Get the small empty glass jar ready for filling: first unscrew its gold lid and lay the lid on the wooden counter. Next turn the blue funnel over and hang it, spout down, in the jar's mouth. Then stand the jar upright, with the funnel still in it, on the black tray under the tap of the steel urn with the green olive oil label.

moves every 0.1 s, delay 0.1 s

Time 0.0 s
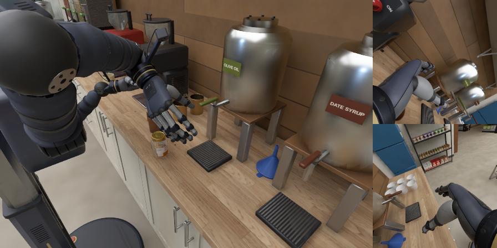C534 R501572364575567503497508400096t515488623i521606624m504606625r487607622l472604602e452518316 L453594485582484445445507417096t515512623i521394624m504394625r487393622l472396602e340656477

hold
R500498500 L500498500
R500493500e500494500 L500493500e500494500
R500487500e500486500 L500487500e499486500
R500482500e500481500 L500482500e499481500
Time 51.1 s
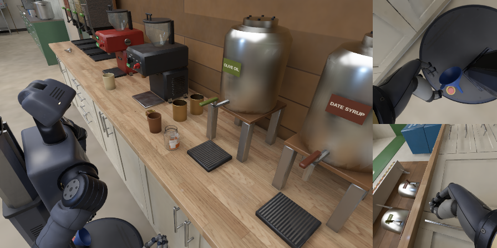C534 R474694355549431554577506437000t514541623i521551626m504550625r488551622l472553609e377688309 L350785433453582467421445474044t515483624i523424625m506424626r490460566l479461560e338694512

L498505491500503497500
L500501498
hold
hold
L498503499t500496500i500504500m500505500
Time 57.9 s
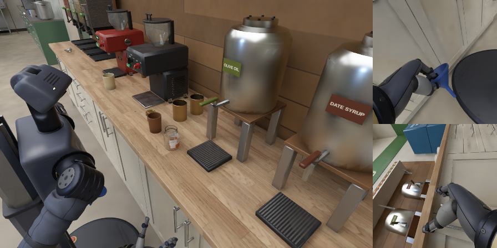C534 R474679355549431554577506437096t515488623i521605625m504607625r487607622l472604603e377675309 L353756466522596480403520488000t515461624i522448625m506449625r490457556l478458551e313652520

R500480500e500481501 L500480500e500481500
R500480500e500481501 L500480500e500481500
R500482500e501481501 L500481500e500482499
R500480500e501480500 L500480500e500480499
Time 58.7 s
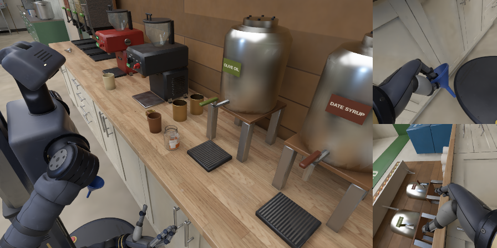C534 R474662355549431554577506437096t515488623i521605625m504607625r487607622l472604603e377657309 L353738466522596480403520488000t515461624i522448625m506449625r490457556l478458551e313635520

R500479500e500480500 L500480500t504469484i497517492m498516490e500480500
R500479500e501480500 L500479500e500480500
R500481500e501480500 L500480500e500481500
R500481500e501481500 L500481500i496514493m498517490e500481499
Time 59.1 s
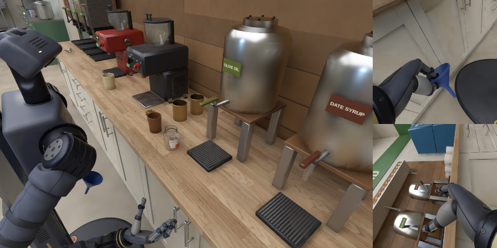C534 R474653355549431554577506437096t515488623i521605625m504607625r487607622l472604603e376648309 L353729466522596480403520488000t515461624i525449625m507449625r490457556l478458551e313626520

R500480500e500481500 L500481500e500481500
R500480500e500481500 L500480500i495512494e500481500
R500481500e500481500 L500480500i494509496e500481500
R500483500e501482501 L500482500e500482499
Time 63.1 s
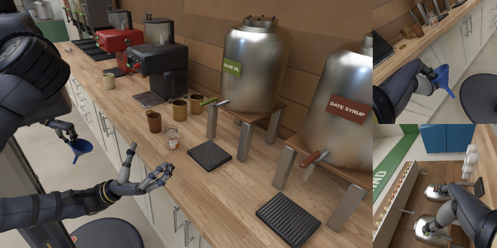C534 R474594355549431554577506437096t515488623i521605625m504607625r487607622l472604603e377588309 L353670466522596480403520488000t514461624i522449625m505449625r490457556l478458551e314566520

Li498514493
hold
Li496511495m499517490
Lt506468484i494506497m499518489
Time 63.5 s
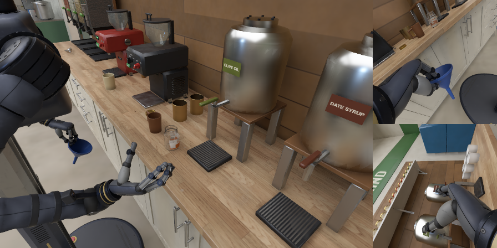C534 R474594355549431554577506437096t515488623i521605625m504607625r487607622l472604603e377588309 L353670466522596480403520488000t512461624i527451624m505448626r490457556l478458551e314566520

hold
Lt507468484i496511495
Lt507469485i496515493
hold
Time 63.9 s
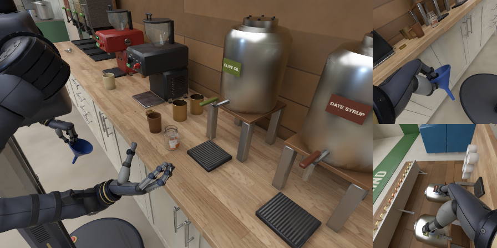C534 R474594355549431554577506437096t515488623i521605625m504607625r487607622l472604603e377588309 L353670466522596480403520488000t513460623i525448625m506448626r490457556l478458551e314566520

hold
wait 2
Lt508469484m498518489
hold
hold
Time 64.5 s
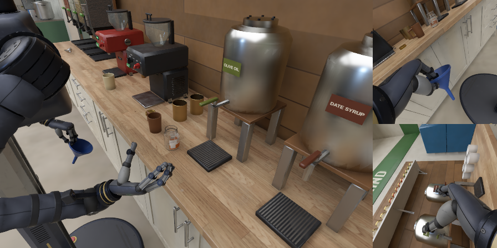C534 R474594355549431554577506437096t515488623i521605625m504607625r487607622l472604603e377588309 L353670466522596480403520488000t513460624i523448625m506448626r490457556l478458551e314566520

hold
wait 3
Lt509469484i496515493
hold
Li498517492m498518488
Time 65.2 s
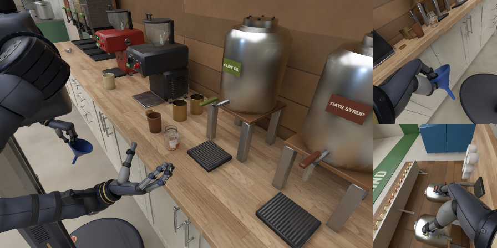C534 R474594355549431554577506437096t515488623i521605625m504607625r487607622l472604603e377588309 L353670466522596480403520488000t514460624i519447625m506449625r490457556l478458551e314566520

Li501520491m498516490
hold
hold
Lt505468484i498516492
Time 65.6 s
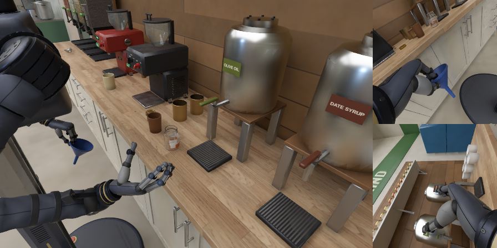C534 R474594355549431554577506437096t515488623i521605625m504607625r487607622l472604603e377588309 L353670466522596480403520488000t516461624i522448625m507450625r490457556l478458551e314566520

hold
hold
hold
hold
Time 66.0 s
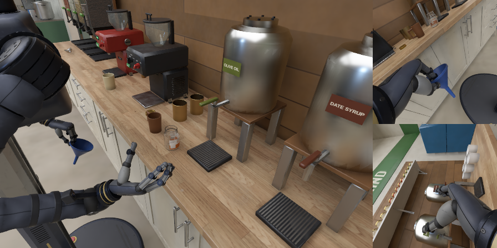C534 R474594355549431554577506437096t515488623i521605625m504607625r487607622l472604603e377588309 L353670466522596480403520488000t516461624i521448625m507450625r490457556l478458551e314566520

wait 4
Lt504468484i498517492
hold
Li498515493m498517489
Li495509496
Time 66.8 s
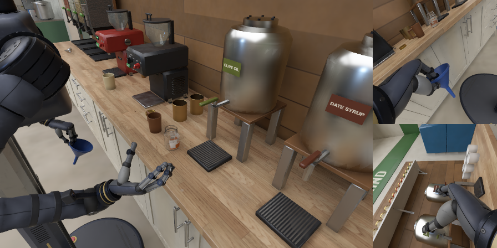C534 R474594355549431554577506437096t515488623i521605625m504607625r487607622l472604603e377588309 L353670466522596480403520488000t516462624i526450625m507449625r490457556l478458551e314566520

Lt506467483i495506497
hold
Li496512494m499516489
Li495514494m499516490
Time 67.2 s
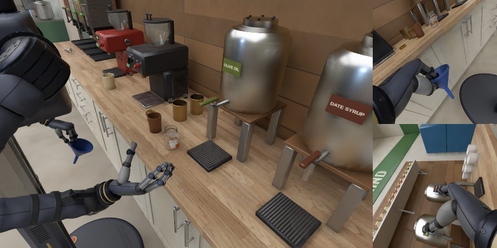C534 R474594355549431554577506437096t515488623i521605625m504607625r487607622l472604603e377588309 L353670466522596480403520488000t514461624i525447625m505449625r490457556l478458551e314566520

hold
hold
Lt507469484i496516493m498517490
hold
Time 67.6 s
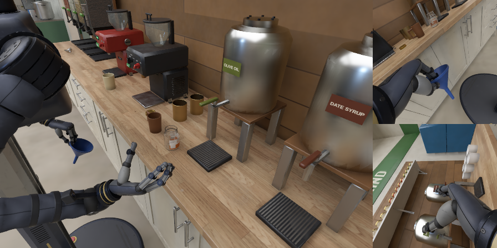C534 R474594355549431554577506437096t515488623i521605625m504607625r487607622l472604603e377588309 L353670466522596480403520488000t514461624i523447625m506449625r490457556l478458551e314566520

Li498518492
Li500520490
hold
hold
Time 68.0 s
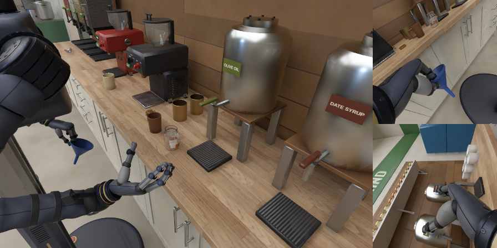C534 R474594355549431554577506437096t515488623i521605625m504607625r487607622l472604603e377588309 L353670466522596480403520488000t516461624i519447625m506451625r490457556l478458551e314566520

Lt503468483i497514493
Li497512494
hold
Li497514493
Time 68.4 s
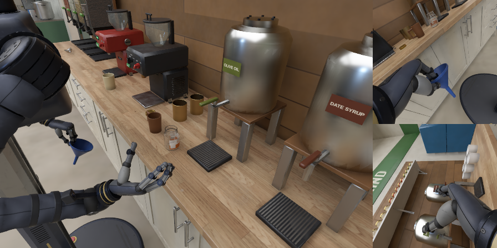C534 R474594355549431554577506437096t515488623i521605625m504607625r487607622l472604603e377588309 L353670466522596480403520488000t516461624i523448625m506450625r490457556l478458551e314566520

Li496512494m498516489
hold
Li497516493
hold
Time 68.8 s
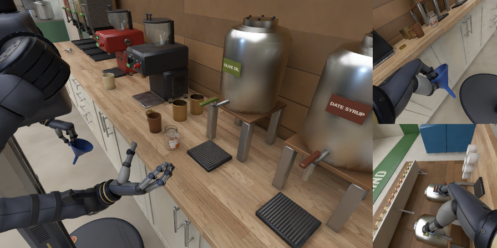C534 R474594355549431554577506437096t515488623i521605625m504607625r487607622l472604603e377588309 L353670466522596480403520488000t516461624i523447625m506450625r490457556l478458551e314566520

hold
Lt504469484i498518491m499515490
hold
hold
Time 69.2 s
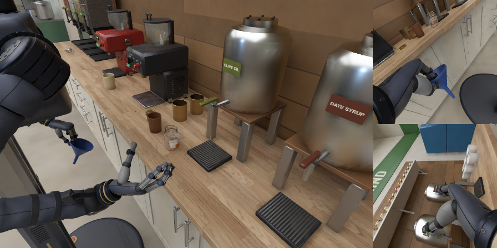C534 R474594355549431554577506437096t515488623i521605625m504607625r487607622l472604603e377588309 L353670466522596480403520488000t515461624i521447625m506450625r490457556l478458551e314566520

Li496510496m499516491
Li495507498
hold
Li495512494m498518489
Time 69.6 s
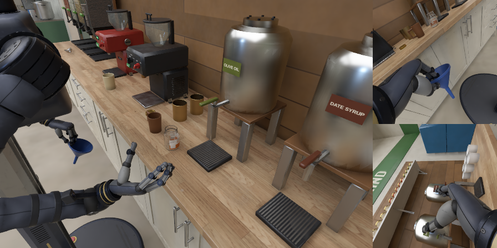C534 R474594355549431554577506437096t515488623i521605625m504607625r487607622l472604603e377588309 L353670466522596480403520488000t515461624i525448625m506449625r490457556l478458551e314566520

R501501503499500500500 L502498500i496515492
R502505509497499500500 L507495499500502499500
R504510518495498501500 L516489498500504497500
R507516531493497503500 L526482496499506496500t505468484i495511495m498517489
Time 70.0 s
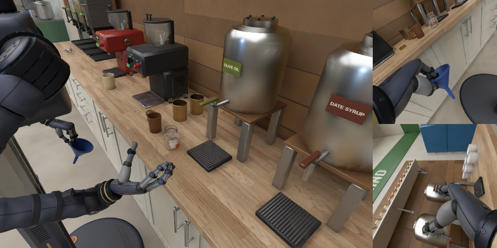C534 R474595357549433555578505437096t515488623i521605625m504607625r487607622l472604603e378589310 L355670466522595480403520489000t515461624i526449625m506449625r490457556l478458551e313565520

R509522540490497504500 L534478496499508496500
R509525545488496504500e516519510 L537476495499509495500
R509526546487494504500e521517506 L539475495499509494500i496513494
R509526546485494505500e519516507 L539474495499509494500
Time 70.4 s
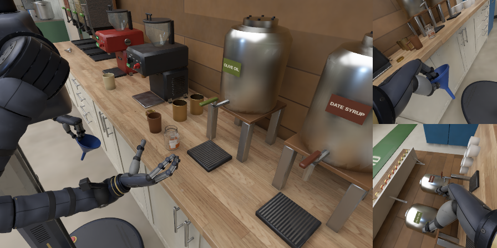C534 R477604373549443566581500441096t515488623i521605625m504607625r487607622l472604603e383596314 L368661464526594476404526500000t515461624i524448625m506450625r490457556l478458551e314561522

R507527545484493506500 L540474495499509494500
R506528545483492506500 L540475495498508494500
R505529545482492507500 L540475496499508494500
R505529544481491508500 L540474497499508494500
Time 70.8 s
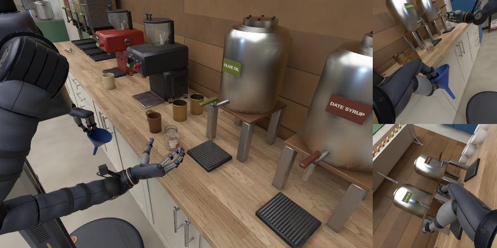C534 R481617394545464582587495450096t515488623i521605625m504607625r487607622l472604603e390603319 L386649461530591471407535512000t515461624i525448625m506449625r490457556l478458551e315558524

R503529543479489508500 L541474497499508494500
R502530541477488509500 L541475496499508494500
R500531538477488510500 L541475496500507494500
R498530536476486510500 L542475497500507494500
